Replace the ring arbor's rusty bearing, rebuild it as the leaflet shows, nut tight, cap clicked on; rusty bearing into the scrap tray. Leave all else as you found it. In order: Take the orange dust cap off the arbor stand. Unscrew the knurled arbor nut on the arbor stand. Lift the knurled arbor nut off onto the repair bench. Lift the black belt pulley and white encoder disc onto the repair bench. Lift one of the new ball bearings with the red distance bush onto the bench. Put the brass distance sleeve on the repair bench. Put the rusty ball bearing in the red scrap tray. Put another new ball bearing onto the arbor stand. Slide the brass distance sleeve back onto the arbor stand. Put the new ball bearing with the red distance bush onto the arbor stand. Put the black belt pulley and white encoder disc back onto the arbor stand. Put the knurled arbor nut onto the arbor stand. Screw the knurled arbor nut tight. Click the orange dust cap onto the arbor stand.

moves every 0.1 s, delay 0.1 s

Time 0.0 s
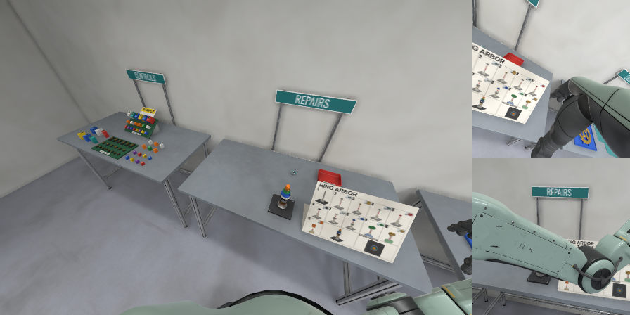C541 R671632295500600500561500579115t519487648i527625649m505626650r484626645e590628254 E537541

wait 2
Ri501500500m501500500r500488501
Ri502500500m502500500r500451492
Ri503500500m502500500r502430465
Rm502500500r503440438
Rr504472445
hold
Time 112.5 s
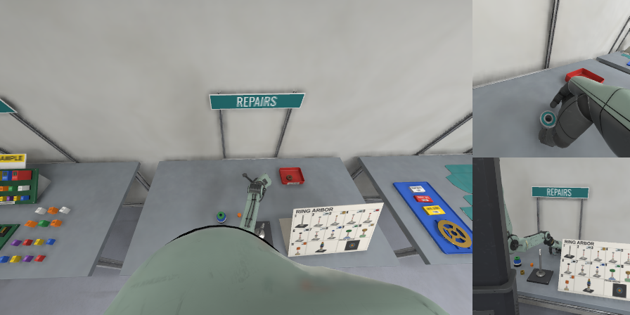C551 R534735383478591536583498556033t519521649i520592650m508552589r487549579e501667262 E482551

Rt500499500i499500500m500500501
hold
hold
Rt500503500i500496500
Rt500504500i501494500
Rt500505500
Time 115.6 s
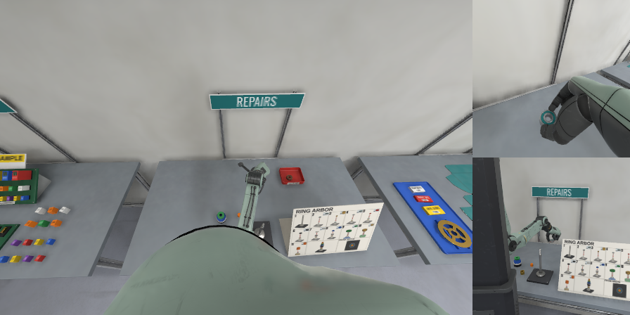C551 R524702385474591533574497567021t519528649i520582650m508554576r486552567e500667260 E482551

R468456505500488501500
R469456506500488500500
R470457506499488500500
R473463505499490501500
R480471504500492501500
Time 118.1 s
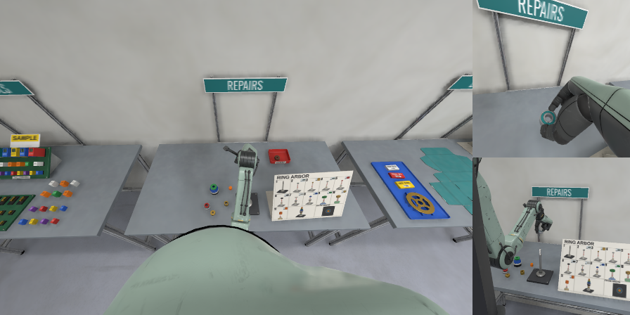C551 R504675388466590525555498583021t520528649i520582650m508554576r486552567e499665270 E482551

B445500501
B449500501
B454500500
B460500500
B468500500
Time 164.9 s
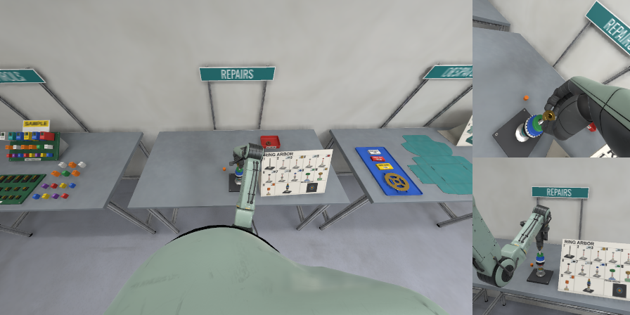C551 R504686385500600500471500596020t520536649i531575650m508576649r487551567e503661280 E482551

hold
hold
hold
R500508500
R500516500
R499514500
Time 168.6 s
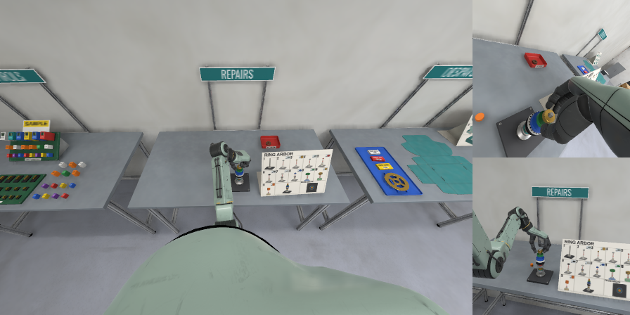C551 R504692385500600499571501571035t520529649i531583650m508583649r487549576e492661280 E482551

R500499500501463501500t500501500
R500499499501465501500
R500499500501466501500
R500499501501466501500
R501499501501466501500
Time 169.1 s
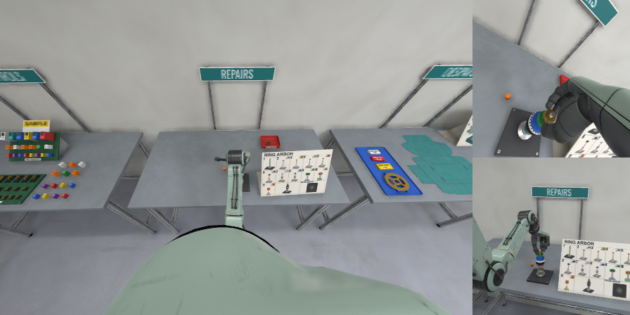C551 R504692385500600499518501598034t520530649i531583650m508583649r487549579e498663274 E482551

R501499501501466501500
R500499501501466501500
R500499500500465501500
R501499500500463500500
R501499501500461501500
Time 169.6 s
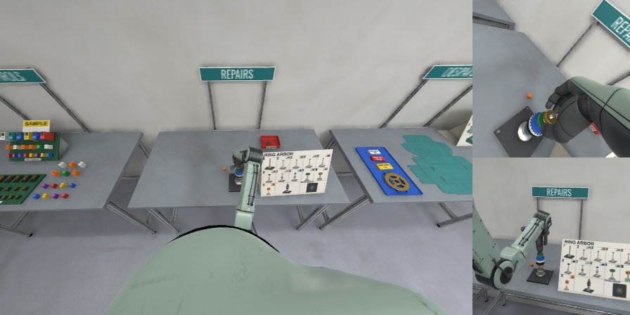C551 R504692385501600500454501589034t520530649i531583650m508583649r487549579e505660282 E482551

R500499501500459501500
R501499501500459501500
R501499501500458501500t500503500i500497500m501497500
R501498501500458500500t500505500i500496500m501496500
R500498501499468500500i500496500m500496500
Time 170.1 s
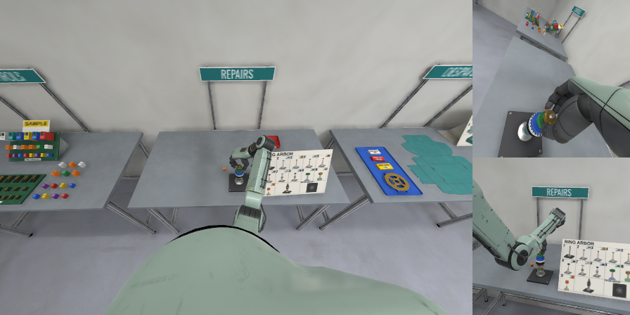C551 R504692385501600501403501523029t520532649i531580650m508580649r487549579e512648301 E482551

R499498500499485501500t500504500i500495500m500496500
Rt499499500i500495500m500496500
Ri500495500m500496500
R500499500500500500500i500495500m500501500
Ri500495500m500501500
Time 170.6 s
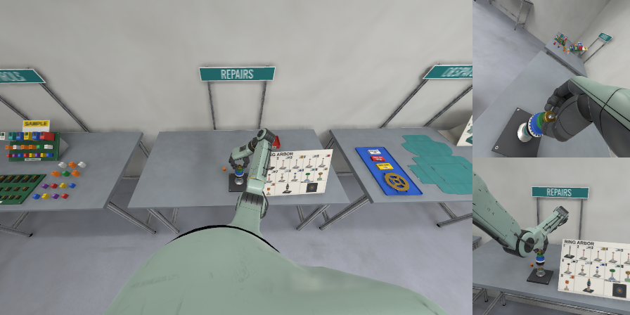C551 R504692385500600500400500510024t519532649i531574650m508577650r487549579e513645305 E482551

Rt500503500i499500500m500499500
Rt501508498i499498499m500496499r500500499
R501500500500503500500t501512497i499496498m500494498r500500496
R500500501500518500500i499494498
R500500501500534499500t501510498m499494498r500500496
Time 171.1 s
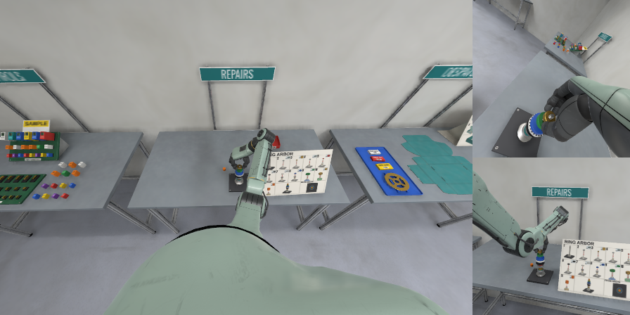C551 R504692385500600499401500515022t520534648i531574650m509576650r487549577e512647302 E482551

R500500500501541499500t501511497i499494498m499494498r500500497
R500500500501542500500t501513497i498493498m499493498r500500497
R500500500501541500500t501514497i498492498r500501497
R500500500500540500500t501515496m500492497r500501497
R500500500500538500500r500501497
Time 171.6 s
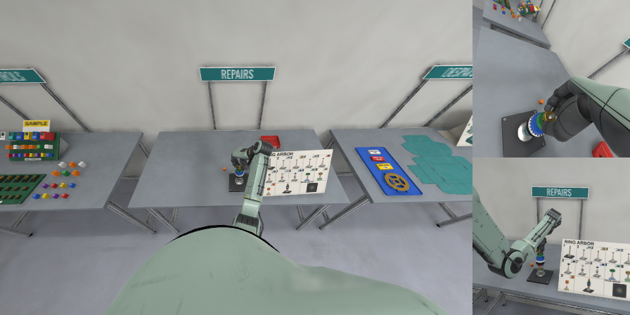C551 R504692385500600499446500584021t519535649i531573650m508576650r487550571e505660283 E482551

R501500500500536500500t501514496r500501497
R501500499501534499500
R500500499500534499500
R500500499500533499500i499491497r500501499
R501500499500533499500
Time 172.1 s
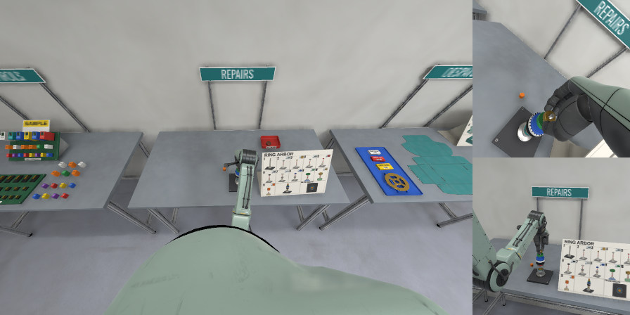C551 R504692385500600500503500600021t519535648i531573650m508576650r487551568e499664274 E482551

R501500499500533500500
R500500499500534500500
R500500499499536499500
R500500499499537499500
R500500499499538500500
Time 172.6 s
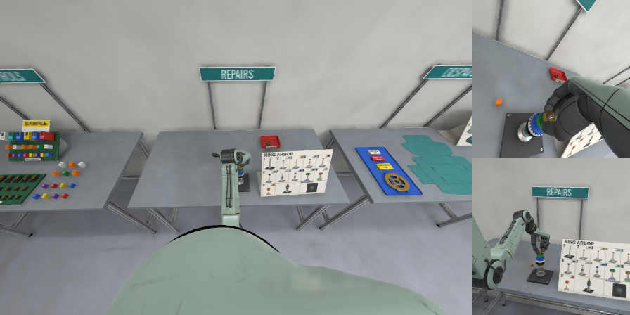C551 R504692385500600500564500577020t519535648i532573650m508576650r487552568e492662278 E482551

R500500499499539500500
R500499499499541500500
R500499499499542500500
R500500499499542500500
R500499498499537500500t501510498i498494498m500495498
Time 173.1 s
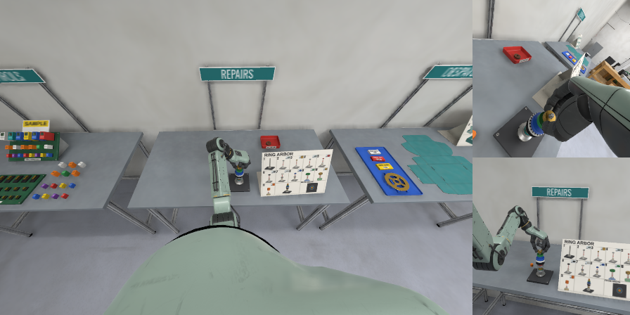C551 R504692385500600501599500511020t519535648i532573650m508576650r487552568e487652296 E482551

R500499498499521500500t500503500i500498500m500499500
Rt499500500i500501500m500501500
R499500498500499500500t500500499
R499500499500493500500t500500499i500501500m500501500
R500500500500478500500t500499500i500501500m500502500
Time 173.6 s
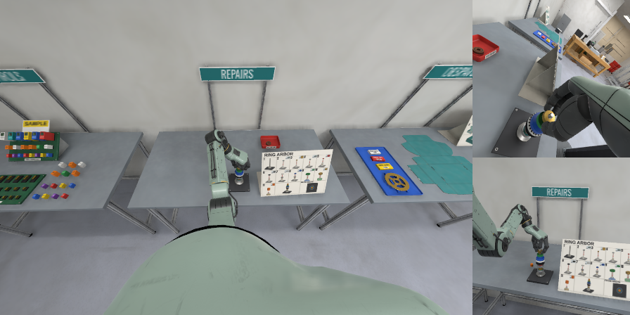C551 R504692385500600500599500485024t519533648i532575650m508577650r487552568e486649301 E482551

R500501500500464501500t500497500i500503499m500504500
R500500500500459501500t500494500i499508499m500506500r500498504
R500499499501458500500t500496500i499508499m500504500r500497507
R500500500501458500500t500499500i499505500r500497508
R500500500501459500500i499500500r500499507
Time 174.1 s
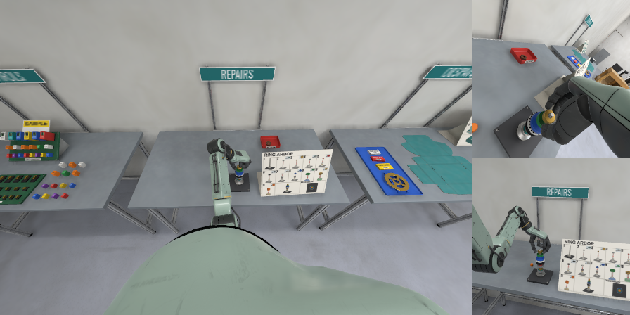C551 R504692385500600499587501550036t519528648i531584649m508583650r487549573e490660283 E482551

R500500501501461500500r500500505
R500500500501462501500
R500499500501464501500
R500498500502465501500r500500501
R500499500501466501500
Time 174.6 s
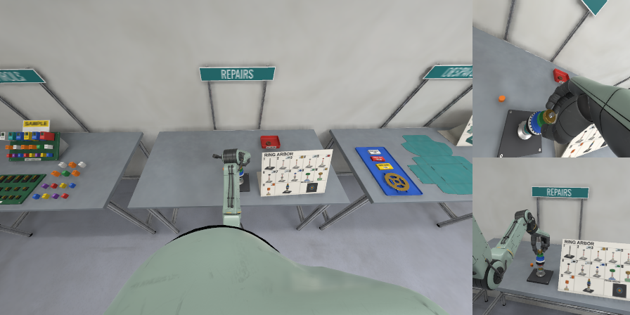C551 R504692385500600499533501594034t519529648i530583649m508583650r487549579e497664274 E482551

R501499501501466501500
R501499502501466501500
R500499501501466501500
R500499500501464501500
R500498501501463501500
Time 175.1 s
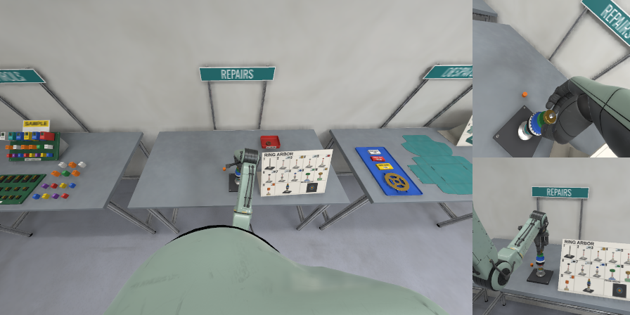C551 R504692385500600499469501595034t519529648i530583649m508583650r487549580e503661279 E482551

R501498501501462501500
R501499501500460501500
R501499501500458500500
R500498501500458501500t500502500i500499500m500497500
R500498501500458501500t500504500i500497500m500495500
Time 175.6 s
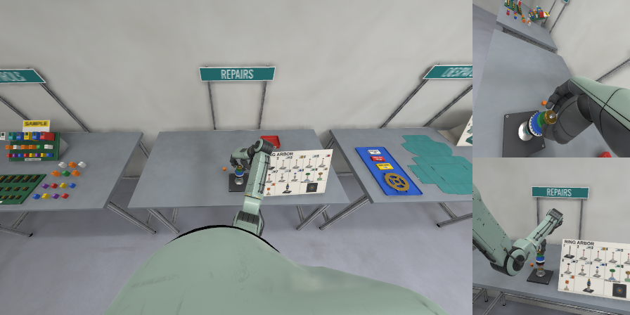C551 R504692385501600500412501548034t519529648i530583649m508582650r487549580e511652296 E482551

R500498501500465501500m500495500
R500498501500481501500t500504500i500497500m500495500
Rt500504500i500497500m500495500
Rt500499500i500497500m500498500
Ri500497501m500500499
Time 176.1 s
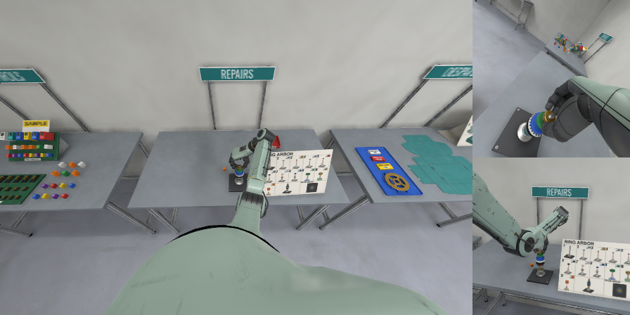C551 R504692385500600500400500510025t519533649i530578650m508576651r487549580e513645305 E482551

R500500500i500497500
Ri500496500
R500500500500507500500i500494500
R500500500500523500500t500501500i500501500m500501500
R500500499500536499500t501505499i500499499m500498500r500500499
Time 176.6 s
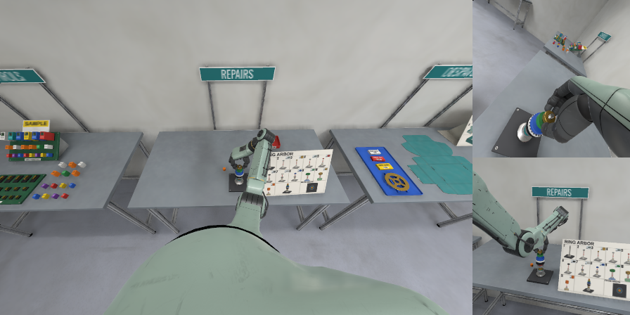C551 R504692385500600499402500519025t519531649i531574651m508577649r487549580e512648301 E482551

R501500499501542499500t501511498i499497498m500496499r500500496
R500500500501542500500t501516497i499493498m500493498
R500500500501540500500t501514497i499492498r500500496
R500500500501538500500t501514496i499491497m499492497r500500497
R500500500501536500500r500500497
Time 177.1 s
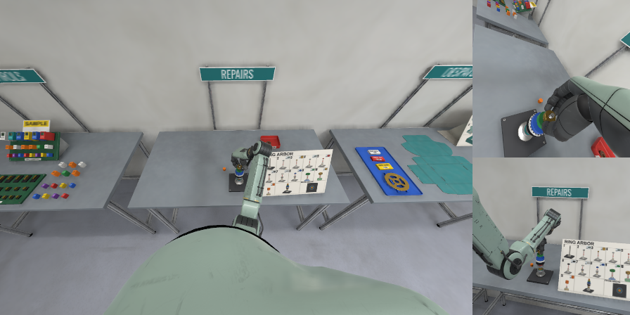C551 R504692385500600499443500582021t519535648i531575650m509577650r487549575e505660282 E482551

R500500500500535500500r500500497
R500500500500534499500i498492498r500501497
R500500500500533499500
R500500500500534500500r500501497
R500500500500534500500
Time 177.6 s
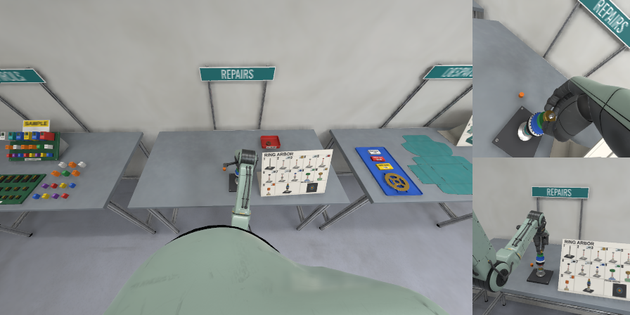C551 R504692385500600499505501600021t519535648i531574650m508576649r487550571e498663274 E482551

R501500500500533499500
R501500499500533499500r500501498
R500499499500535499500
R501500499500536499500
R501500499500538500500
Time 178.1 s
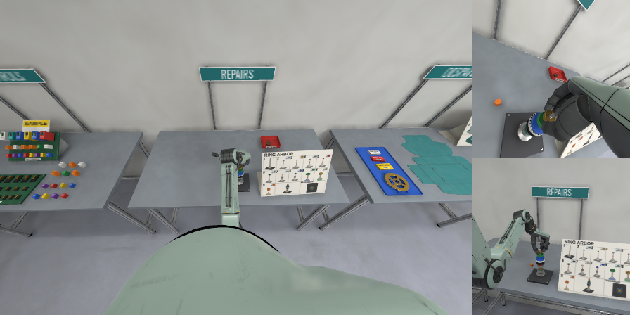C551 R504692385500600500565500576021t520535648i531574650m508576649r487551567e492662278 E482551

R501499499499539500500
R500499499499541500500
R500500499499542500500
R500500499499542500500
R500499499499536500500t500509498i499494498m500496498r500501500
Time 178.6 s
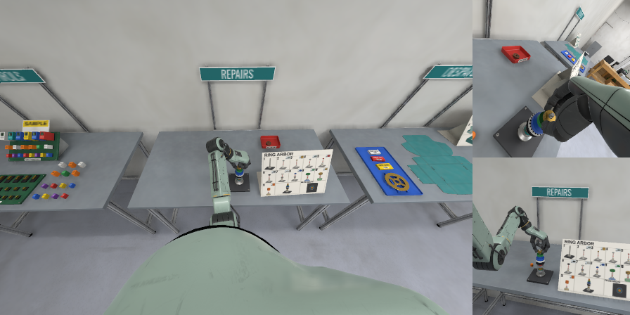C551 R504692385500600501600500509021t520535648i531574650m508575649r487551567e487652297 E482551

R500499499499520500500t500502500i500499500m500499500r500501500
R500499499499505500500t500499500i500501500m500501500r500499500
R500500498500498500500r500499500
R500500499500492500500i500501500m500501500
R500500500500477500500t500500499i500501500m500502500
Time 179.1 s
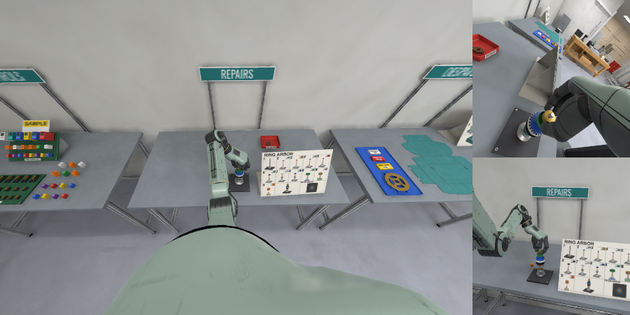C551 R504692385500600500599500488025t521533648i532576650m508576649r487551567e486649301 E482551

R499500500500464500500t500497500i500504500m500504500
R500500499500458500500t499495500i499507500m500505500r500499504
R500500499501458501500r500498507
R500500500501459501500t499499500i499503499r500497508
R501499501501460500500m500501500r500499507
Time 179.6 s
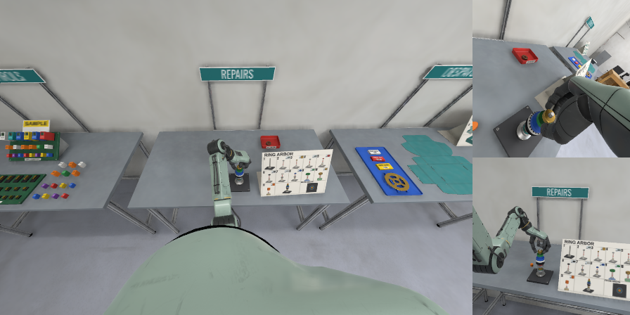C551 R504692385500600499582501558035t520529648i531583650m508582650r487548574e491660283 E482551

R500500501501461500500r500500505
R500500500501462501500
R500499500501464501500r500500502
R500498500502466501500
R500499500501466501500
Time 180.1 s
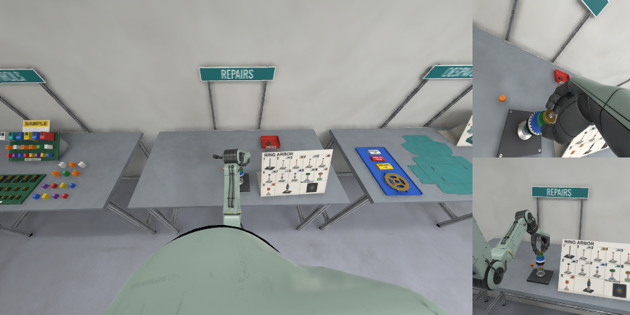C551 R504692385501600499531501595034t519530648i530583649m508582650r487548579e497664274 E482551

R500499501501466501500
R501499501501467501500
R501499501501466501500
R500499501500464501500
R500499501500463501500
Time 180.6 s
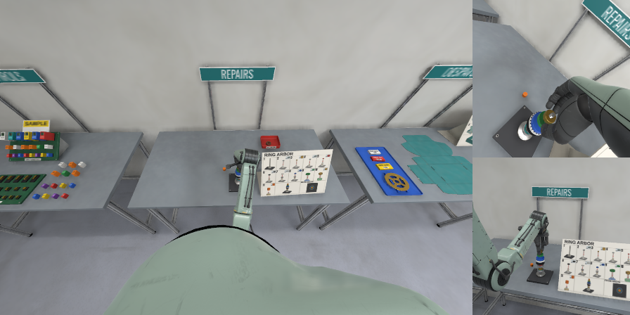C551 R504692385501600500468501595034t519530648i530583649m508582650r487548579e503661279 E482551

R501499501500461501500
R501499501500460501500
R501499501500459501500
R500499500500458501500t500502500i500499500m500498500
R500498500500458501500t500504500i500497500m500496500
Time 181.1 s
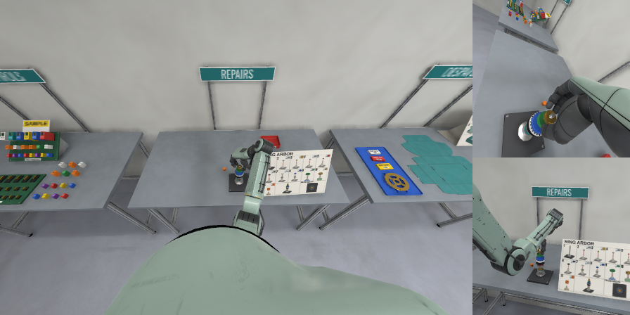C551 R504693385500600500408500540034t520530648i530583649m508582650r487548579e511651296 E482551

R500498501500466501500
R500498501500483500500t500503500i500497500m500496500
Rt500498500i500497500m500496500
Rm501496500
Ri500497500m501496500
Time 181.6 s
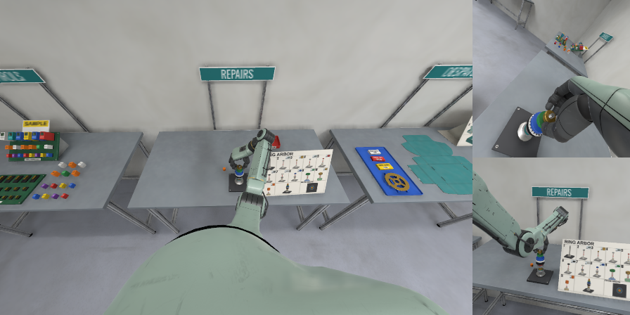C551 R504692385500600500400500510027t520532648i530579649m508577650r487548579e512645305 E482551

Ri500497501m500501500
Ri500497501
Ri500496500
Ri500494500
Rt500505500i500497499m500497499
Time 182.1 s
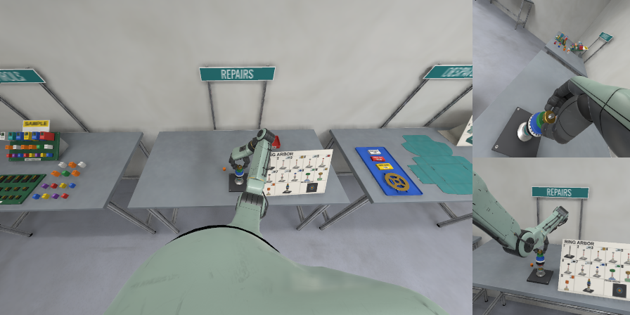C551 R504692385500600500400500510027t519530648i531575650m508577650r487548579e512645305 E482551

R500500500500505500500t501511498i499495498m500494498r500500497
R500501501500521500500t501515497i499493497m500492497r500500496
R500500500500536500500t501510498i499494498m500495498
R500500499500542500500t500510498i499493498m500495499r500500496
R500500500501542500500t501511497m500494498
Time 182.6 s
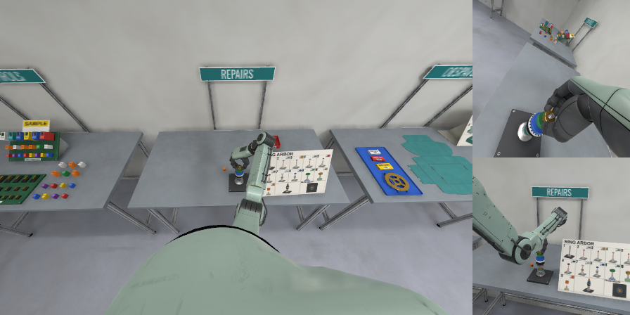C551 R504692385500600499411501546021t519534648i531573650m508575649r487548576e510654293 E482551

R500500500501540500500t502513497i498492498m500492498r500500497
R500500500501539500500r500501497
R500500500500537500500r500501497
R500500499500535500500m499493497r500501497
R500500499500535499500
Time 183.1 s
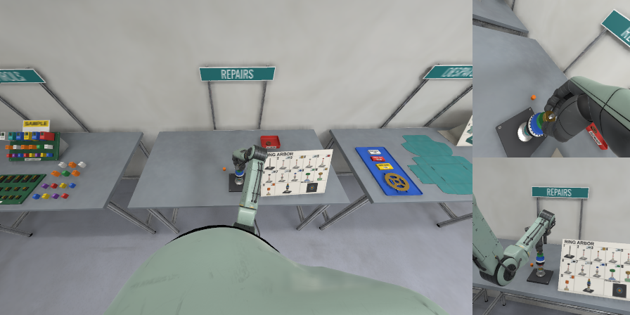C551 R504692385499600499465500594021t520534648i531573650m508575650r487549570e502662278 E482551

R500500499500534499500r500501498
R500500499500534499500
R500500499500534499500
R500500499500533499500i499491497r500502499
R500500499500534499500
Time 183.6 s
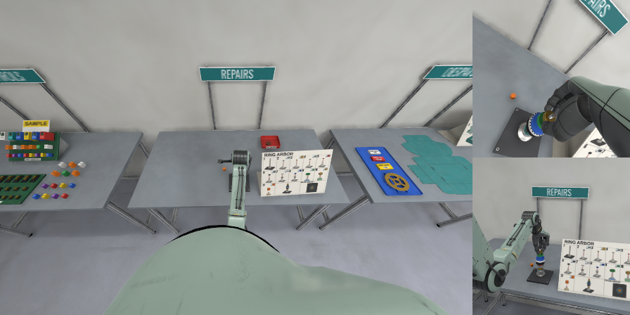C551 R504692385499600500535500594020t520535648i531574650m508575650r487551568e496663274 E482551

R500500499500535499500
R500500499499536499500
R500500499499537499500
R500500499499539499500
R499500499499541500500
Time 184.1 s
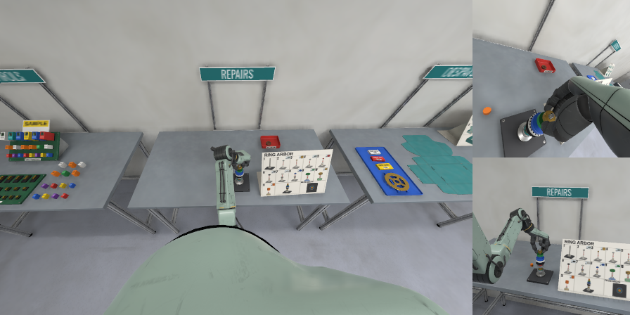C551 R504692385500600500583500556020t520535648i531573650m508574650r487552567e490659284 E482551

R499500499499542500500
R499500499499542500500
R499499499499537499500t500509498i499494498m500495498
R499499499499521499500t500503500i500498500m500499500
R499500499t500499500i500501500m500501500
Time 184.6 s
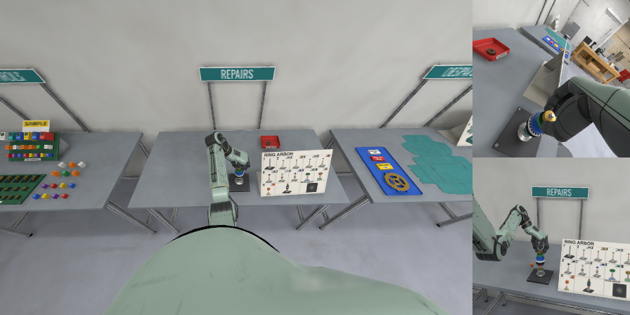C551 R504692385501600500599499486021t520534648i531573650m508575650r487552567e486649301 E482551

R500500498500499501500
R500500499500494501500t500499500i499501500m500501500
R500500500500479500500t500499500m500501500
R499501500500464500500t500497500i500503500m500503500
R499500499500459500500t500495500i500507499m500506500r500498504
